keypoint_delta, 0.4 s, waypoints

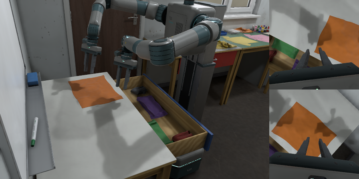R -272 580 1248, -13 97 -22, -86 0 51, 42. L -49 594 1084, -13 97 -22, -86 0 51, 42. Base. Camera 1469, 2 49 87, 100 -5 0

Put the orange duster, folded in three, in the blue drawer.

R486507365540507555523507496 L480504486522508499539508558 B500500500
